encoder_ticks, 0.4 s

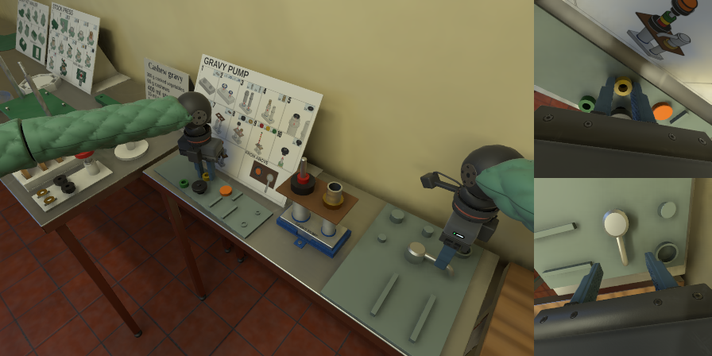R joints -52 112 35 93 103 -71 -44, 742 -647 79, 0 0 -100, 86 -50 0, 65. L joints 86 10 -93 61 88 -84 40, 959 -66 24, 0 0 -100, -19 -98 0, 25. Torso joints 584. Base. Camera 310 -368 637, 72 14 -68, 16 -99 -3
1462,3322,2448,3102,3218,1239,1548,65,3023,2162,987,2740,3049,1091,2504,25,584,0,0,2048

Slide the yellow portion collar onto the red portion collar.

1462,3321,2448,3102,3217,1240,1548,65,3052,2163,998,2750,3065,1064,2512,21,585,0,0,2048
